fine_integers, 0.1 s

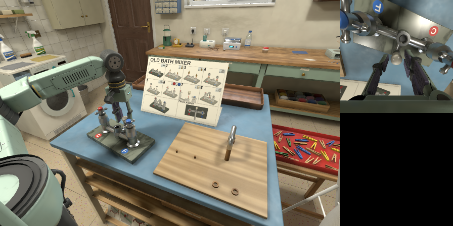R 673 171 99, 0 0 -100, -14 99 0, 39. Base. Camera 216 -256 508, 76 35 -56, 40 -92 -4
67308,17126,9868,-2269,31333,-14,3936,0,0,0

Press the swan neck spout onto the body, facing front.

67315,17125,9884,-2272,31329,-17,3936,8,4,0
